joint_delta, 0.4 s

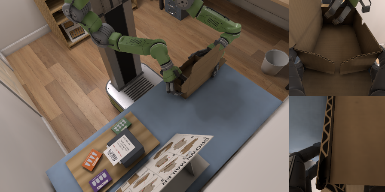R joints -23 -27 52 74 0 -72 -45, 556 -75 27, 67 -4 -74, 0 100 -6, 5, tips 19 -8 128, 18 13 127, -18 12 129, -18 -9 129. L joints 20 10 45 17 106 -124 18, 520 124 29, 1 -93 -37, -100 -2 0, 126, tips 18 80 143, 18 -78 144, -18 -74 146, -18 77 145. Torso joints 725. Base. Camera 903 -532 939, -44 29 -85, 67 74 -9

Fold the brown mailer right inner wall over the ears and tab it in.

R495492481512463550499495t499505497i500492496m500488493r500512493 L499498501501499502501500t500501500i500501500m500500501r500499501 B500500500
